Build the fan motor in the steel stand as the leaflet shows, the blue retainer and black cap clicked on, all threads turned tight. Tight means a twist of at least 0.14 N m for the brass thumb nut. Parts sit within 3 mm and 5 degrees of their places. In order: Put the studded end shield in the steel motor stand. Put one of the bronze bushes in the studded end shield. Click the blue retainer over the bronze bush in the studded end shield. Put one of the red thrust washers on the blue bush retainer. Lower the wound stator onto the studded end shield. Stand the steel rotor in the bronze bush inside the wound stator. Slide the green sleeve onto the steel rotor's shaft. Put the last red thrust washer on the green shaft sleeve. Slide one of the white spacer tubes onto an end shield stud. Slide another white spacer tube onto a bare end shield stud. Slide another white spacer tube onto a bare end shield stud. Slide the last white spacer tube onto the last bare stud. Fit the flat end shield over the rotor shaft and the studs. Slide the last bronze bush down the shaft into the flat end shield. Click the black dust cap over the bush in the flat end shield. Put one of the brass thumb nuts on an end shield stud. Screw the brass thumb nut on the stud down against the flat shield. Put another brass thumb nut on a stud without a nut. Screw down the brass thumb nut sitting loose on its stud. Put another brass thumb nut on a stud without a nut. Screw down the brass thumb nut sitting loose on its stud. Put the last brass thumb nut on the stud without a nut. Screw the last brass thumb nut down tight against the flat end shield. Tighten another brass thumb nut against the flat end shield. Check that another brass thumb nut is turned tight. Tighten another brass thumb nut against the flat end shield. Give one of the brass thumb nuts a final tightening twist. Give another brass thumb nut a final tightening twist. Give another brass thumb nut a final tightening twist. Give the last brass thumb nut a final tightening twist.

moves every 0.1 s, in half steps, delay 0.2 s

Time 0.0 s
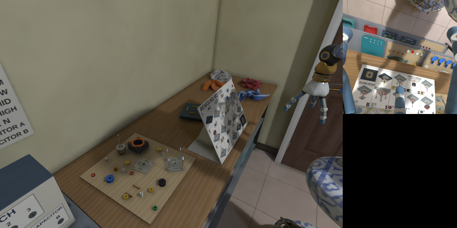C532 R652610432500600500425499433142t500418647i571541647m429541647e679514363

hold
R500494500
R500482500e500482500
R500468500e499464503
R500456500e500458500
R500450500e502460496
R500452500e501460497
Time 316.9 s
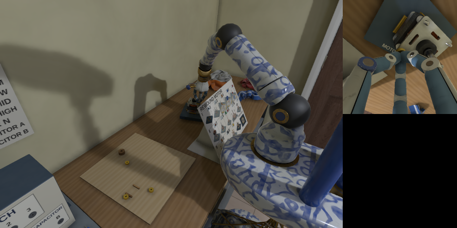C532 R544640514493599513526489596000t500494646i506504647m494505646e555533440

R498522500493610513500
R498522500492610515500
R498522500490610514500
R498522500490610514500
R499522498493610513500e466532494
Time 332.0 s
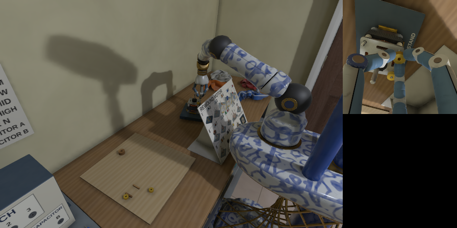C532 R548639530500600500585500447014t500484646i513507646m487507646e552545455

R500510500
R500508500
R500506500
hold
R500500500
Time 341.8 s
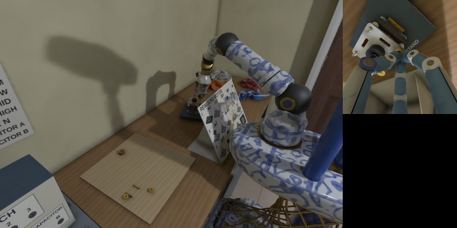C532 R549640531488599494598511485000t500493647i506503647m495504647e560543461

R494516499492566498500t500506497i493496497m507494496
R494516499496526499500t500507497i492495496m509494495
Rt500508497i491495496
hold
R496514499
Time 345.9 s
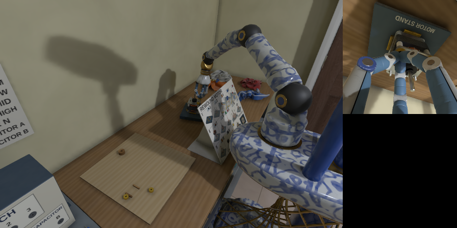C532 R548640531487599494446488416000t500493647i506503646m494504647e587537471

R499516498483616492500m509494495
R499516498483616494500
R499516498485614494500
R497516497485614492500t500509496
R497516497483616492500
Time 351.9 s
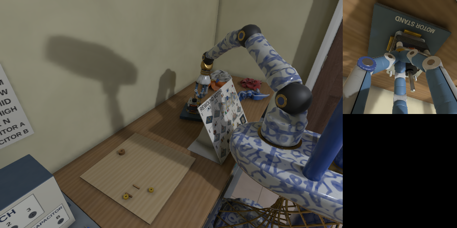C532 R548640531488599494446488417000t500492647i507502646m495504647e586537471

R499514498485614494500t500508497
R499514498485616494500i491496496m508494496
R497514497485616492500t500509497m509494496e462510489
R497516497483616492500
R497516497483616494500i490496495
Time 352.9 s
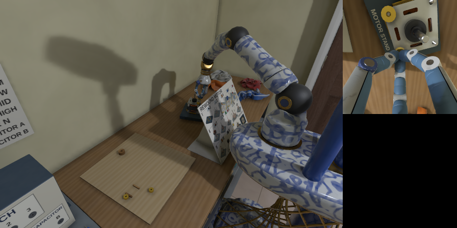C532 R549640531488599494453500589000t500492648i507502647m496503646e571538465

R494514499485616492500
R494516499485618492500
R496516499487614493500e471520491
R498516500487616493500e471520491
R498516500485616494500e475522494
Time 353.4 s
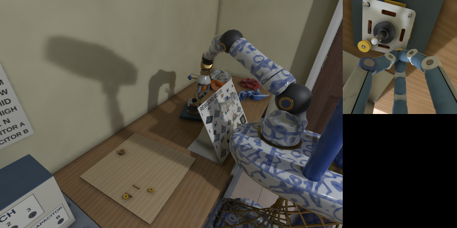C532 R548640531488599494566513574000t500492648i507501647m496503646e565541463

R498516500485616494500
R498516500485614492500
R499516498485614492500
R497516497485616492500
R497516497487608493500
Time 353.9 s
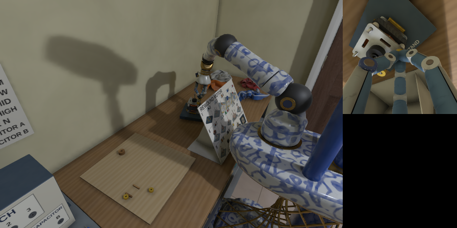C532 R548640531488599494598511486000t500492648i507501646m496503646e559545461

R497516497491566496500
R497516497496524499500
R496516499498506500500
hold
hold
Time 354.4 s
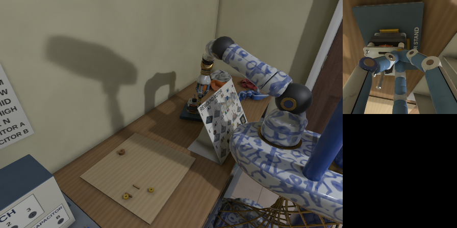C532 R549640531488599494564503423000t500493648i507502646m496503647e556547459

R497504497
R497496497500494500500
R499494498505454503500
R500496500511410507500e510490502
R500498502513392507500m508494495
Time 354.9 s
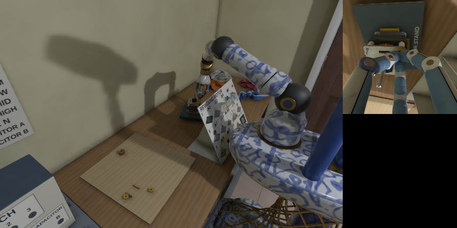C532 R548640530488599494570504428000t500493648i507502647m495504648e556547459

R498498501513390507500t500508496
R500498500513386507500
R502500500513386507500
R500500500513388507500t500506497i493498497m506496496
R500500500515388508500
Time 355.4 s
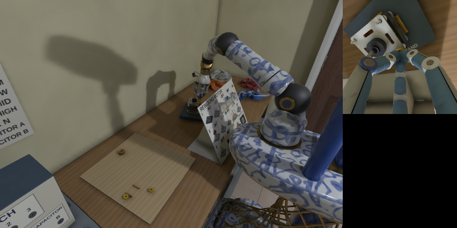C532 R548639531488599493596513525000t500493648i507503647m495504648e560543461

R500500500513388507500m505496497e517490506
R500498500513388507500i493497497
R500500500513388507500i494497497
R502500500513388507500
R500500500513386507500
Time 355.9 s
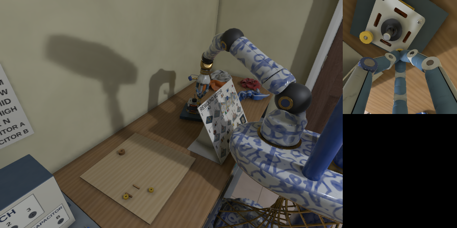C532 R548639530488599493522509597000t500493648i507503647m495504648e566540463

R500500500513388507500t500505497
R500500500513388507500
R500500500513388507500e519496507
R500498500513390507500
R500500500515388508500
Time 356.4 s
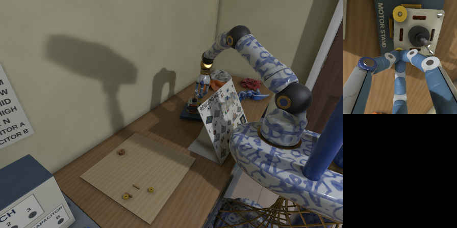C532 R548639531488599493424495564000t500492648i507503647m495504648e573537466

R502500500515388508500
R500500500513388507500m505496497
R500500500513388507500
R500500500513390507500
R500500500513390505500
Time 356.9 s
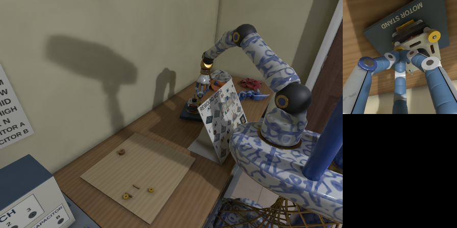C532 R548639531488599493409486461000t500492648i507503647m495504648e580536468

R500500500515388506500i495498497
R500500500515388508500
R500500500513396507500m504496497e521504507
R500510498507436504500
R500518498502488500500
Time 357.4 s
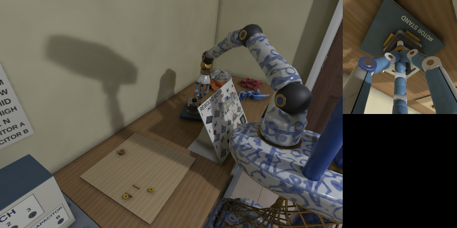C532 R548639531488599494492493401000t500492648i507503647m495504647e588537471

R500516500494546499500m504496497
R498516500487592495500t500507496i494497497m507495495
R498514500485612492500t500508496i492496497m508494495
R499514498485616492500
R499514498485616494500
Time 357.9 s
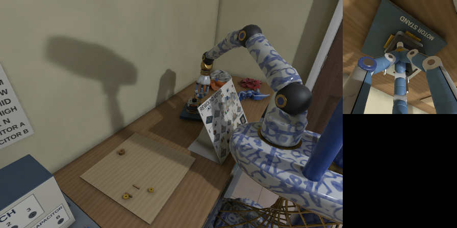C532 R548640531488599494466490407000t500493647i507502646m495504647e587537471

R499514498485614494500
R499514498483616492500i491497496m508494495
R497514497483616492500t500509497m509494496
R497516497485614494500e465510492
R497516497485616494500
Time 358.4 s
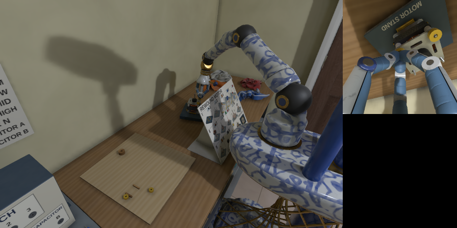C532 R549640531488599494401487489000t500492647i507502647m495504646e580537469

R497516497485616492500i490496495
R495516497485614492500
R494516499485616494500t500509495
R494516499485614494500
R494516499485616494500
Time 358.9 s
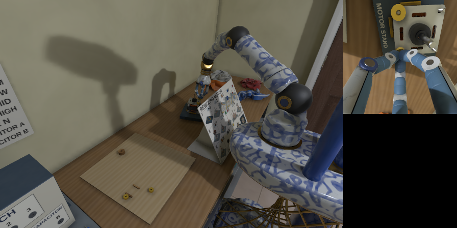C532 R549640531488599494444498583000t500492648i507502647m496503647e572538466

R494516499485616494500
R494514499485614494500
R494514499487614493500
R496516499485616492500e469522491
R498516500485616492500
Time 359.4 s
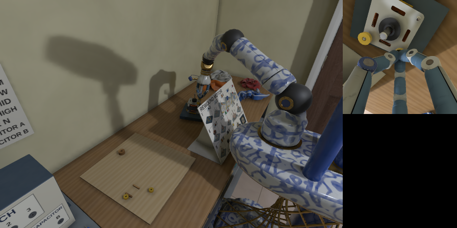C532 R548640531488599494547512587000t500492648i507501647m496503646e566541463

R498516500485614492500
R499516498485616492500i490498496
R499516498485616492500
R499516498485616492500
R497516497485614492500
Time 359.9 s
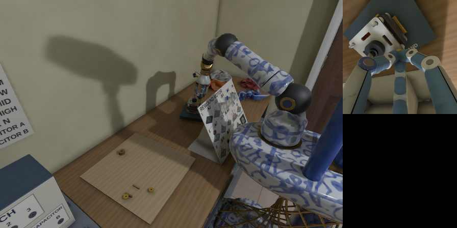C532 R548640531488599494599513507000t500492648i507500646m496503646e560544461

R497516497487606495500
R497514497493566496500e484518496
R496514499496526499500
hold
hold
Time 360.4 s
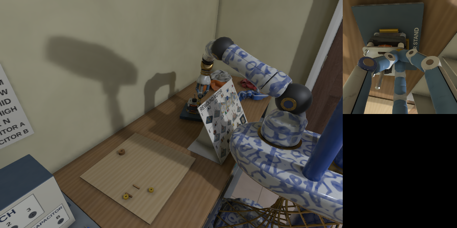C532 R549640531488599494564503424000t500492648i507501646m496503647e556547459

R496504499
R497496497500492500500
R497494497505452503500
R498496500511410507500
R500498502513394507500
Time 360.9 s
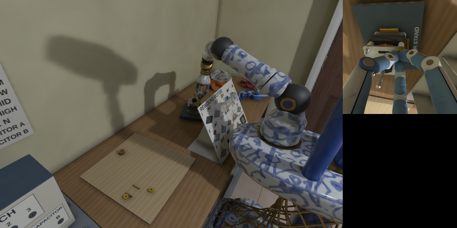C532 R548640530488599493570504429000t500492648i507502647m495503647e556547459

R500498502513390507500e513488505
R500498500513388507500
R500500500515386508500
R500500500515388508500t500507497i493498497m506496497
R500500500513388507500
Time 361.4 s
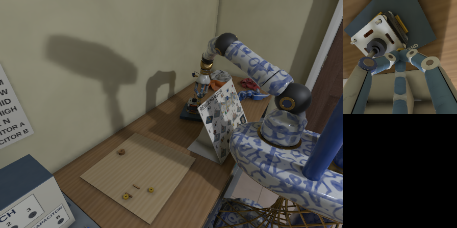C532 R548639531488599493596513525000t500492648i507502647m495504648e560544461

R500500500513388507500t500506497m505496496
R500498500513388507500i494498497m504496497
R502498500513388507500e517492506
R502500500513390507500m505495497
R500500500513388507500
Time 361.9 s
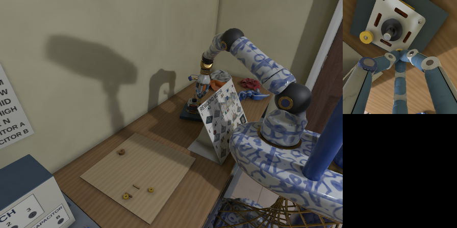C532 R548639530488599493531510594000t500492648i507502647m495504647e566540463

R500500500515388508500
R500500500515388508500
R500500500513388507500
R500500500513388505500
R500500500513388505500
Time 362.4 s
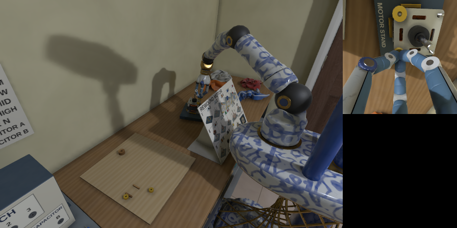C532 R548639531488599494424494564000t500492648i507502647m495504648e572537465

R500500500513390507500
R500500500513388507500
R500500500513388507500e521500507
R500500500513388507500t500505497
R500500500513386507500m504496497
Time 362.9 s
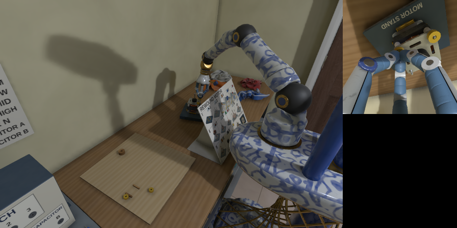C532 R548639531488599493409486462000t500492648i507502647m495504648e580536469

R502500500515388508500
R500500498515390508500
R500500500513396507500m504496497
R500510500507438504500
R500518500502488500500i495499497
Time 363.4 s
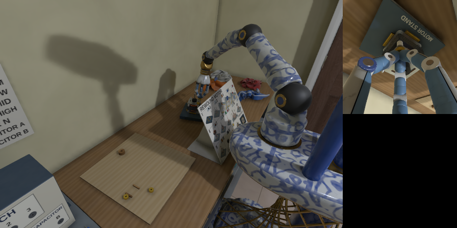C532 R548639530488599494493493401000t500492648i507502647m495504647e587537471

R498516500495546497500
R498516500489592495500t500507496i494498497m507495495
R498514500485612494500t500508496i492497497m508494495
R499514498483616494500
R499514498485614492500e463506491
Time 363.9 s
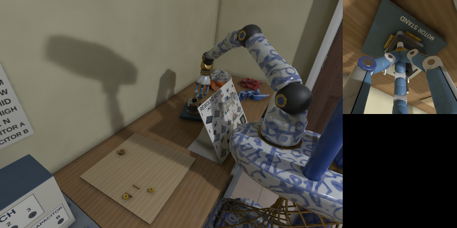C532 R548640531488599494465490407000t500492647i507502645m495504647e587537471

R499514498485616492500e462506489
R497514497485616492500t500508497m508494496
R497514497485614494500t500509497i490497496m509494496
R497514497485614494500
R497516497483616494500
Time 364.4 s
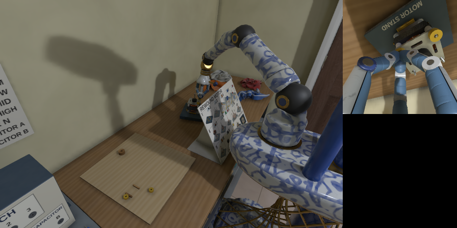C532 R548640531488599494401487489000t500492647i507502647m496504646e579537468

R497516497483616494500
R495516497485616492500
R495516497485614492500
R494516499485614494500
R494516499485614494500
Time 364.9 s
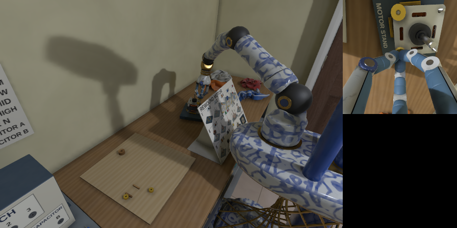C532 R549640531488599494445498583000t500492648i507502647m496503647e572538466

R494516499485616494500e468518488
R494516499485616492500t500510495
R494516501485616492500
R496516501487614493500
R498516500487616493500
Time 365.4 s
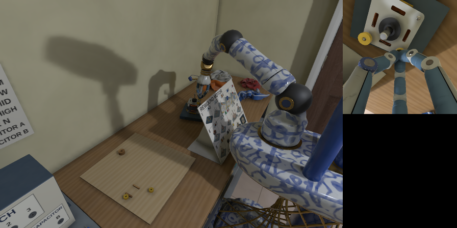C532 R549640530488599493548512587000t500492648i507501647m496503647e565541463

R498516500485616492500
R498516500485614494500
R498516500485614494500
R499516498485616492500
R497516497485616492500e475524492
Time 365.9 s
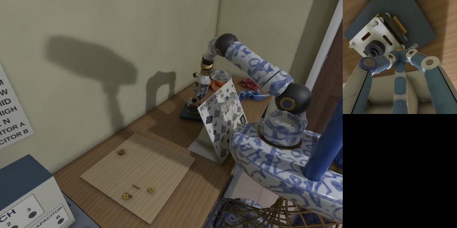C532 R548640531487599494599512496000t500492648i507501646m496503647e560544461

R497516497487608493500e475526492
R496516499491566496500
R496516499496526499500
hold
hold
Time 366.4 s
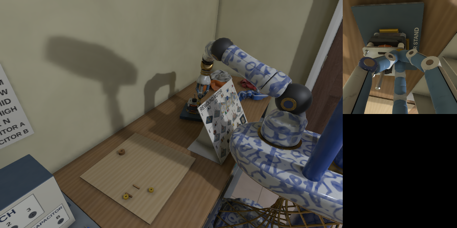C532 R549640531488599494565503424000t500492648i507501646m496503647e555548459

R496504499
R496496499500494500500
R497494497505454503500i491497496m508495495
R499496498511414507500t500508496i491497496
R500498500513398507500m507495496
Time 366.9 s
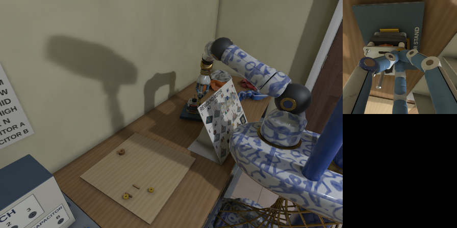C532 R548640531488599493569504428000t500492648i507502647m495504647e555548459

R500500502513394507500
R500498502513392507500e513490505
R502498500513392505500
R500500500513392505500t500506497i494498497m505496497
R500500500513394507500
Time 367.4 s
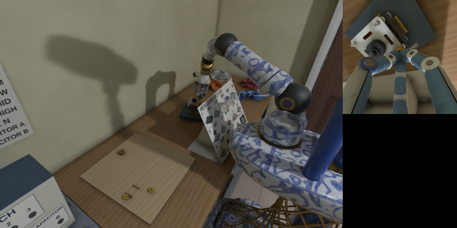C532 R548639531488599494597513519000t500492648i507502647m495504648e559544460

R500498500513394507500m504496497
R500500500511394507500i494498497
R500500500513394507500
R502500500513394507500m505496497
R500500500513392507500e517494506
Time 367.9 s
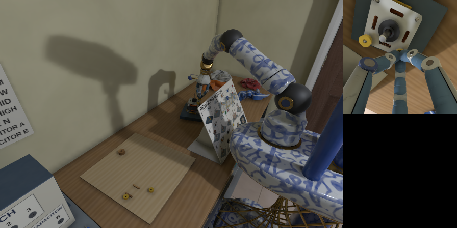C532 R548640531488599494532510594000t500492648i507503647m495504647e565540463

R498500500513392507500
R500500500513394505500
R502498500513394505500t500505497
R500500500511394507500
R500502500511400507500
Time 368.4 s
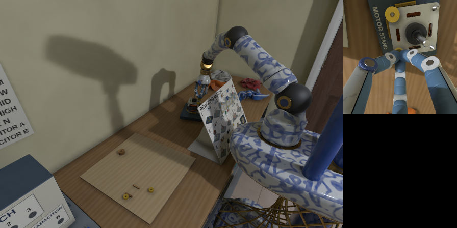C532 R548640531488599494435497576000t500492648i507503647m495504647e571538465

R500514500507440504500t500506497
R500524500502490500500i494498497
R498526500495544497500t500506497i492497496m506494496
R498524500487586495500t500507497i491495495m507493495
R499524498485604494500m507493495
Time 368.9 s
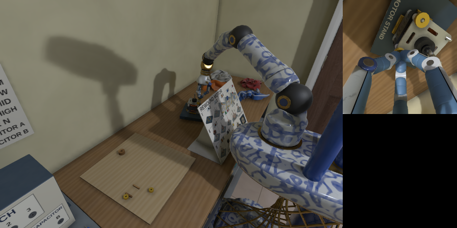C532 R548640531488599494407490534000t500494647i508503648m496505647e575537467

R497524497485612494500
R497524497485610492500i490495495e467520492
R497524497485610492500e467522492
R496524499487610495500e473520493
R496524499487608495500
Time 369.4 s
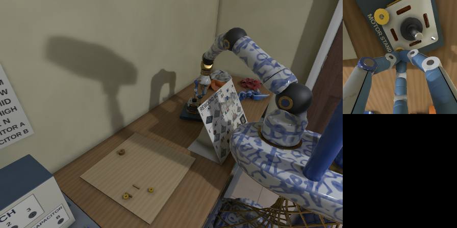C532 R549640531488599494467502594000t500494647i507503647m496505646e569539465

R494524499485608492500
R494522499485610492500
R495522497485612494500t500508496m508494496
R497522497485610494500
R497522497485610492500
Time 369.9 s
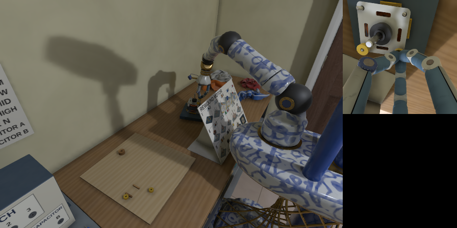C532 R548640531488599494572513568000t500493647i507501646m496504646e563542462

R497522495485610492500
R497522495485610492500t500509496e475526494
R497522497485610494500e475528494
R495522497485610494500
R495522497485602494500
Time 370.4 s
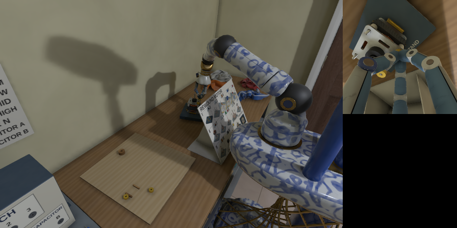C532 R549640531488599494595510472000t500493647i507501646m496504646e558546460

R495522497491562496500i490497496
R495522497497524497500
hold
hold
R497508497
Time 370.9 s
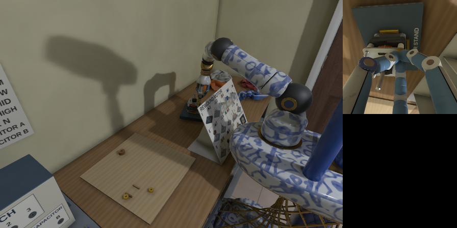C532 R549640531488599495564504423000t500493647i507502646m496504647e555548459

R497496497498494501500
R497494497503454503500
R498496500509414504500
R500498500511398507500
R500500502513394507500e513490505
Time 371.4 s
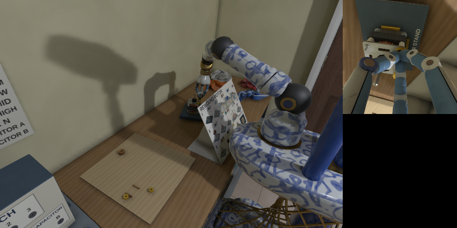C532 R548640530488599494580506441000t500493648i507502647m495504647e556547459

R500500500513394507500
R500498500513392507500
R502500500513394507500
R500500500513394507500t500506497i493498497m506495497
R500500500513394507500
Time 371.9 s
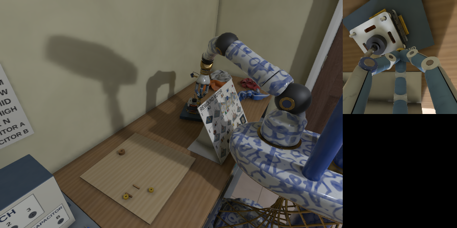C532 R548640531488599493595513530000t500493648i507502647m495504647e560543461

R500500500513394507500m505495496e515492506
R500498500513394507500t500505497m505495496
R500500500511394507500
R500500500513392507500
R500500500513394507500m505495497
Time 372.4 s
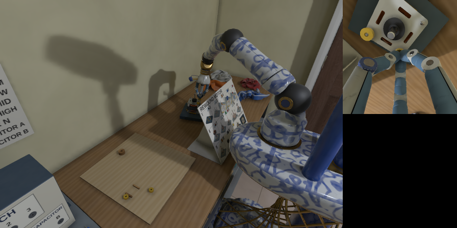C532 R548639531488599494522509597000t500493648i508503648m495504647e565540463

R500500500513394505500
R500500500513394505500
R500500500513394507500
R502502500511402507500
R502514500507438504500
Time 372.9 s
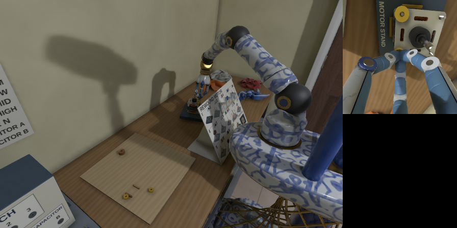C532 R548640531488599494421494561000t500492647i507503648m495504647e572538465

R500524500502488500500i494498496
R498524500495544497500t500506497i492497495m507494495e480516499
R498524500487588495500t500507497i490496495m508493495e470518495
R496524499485604494500
R497522497485608494500
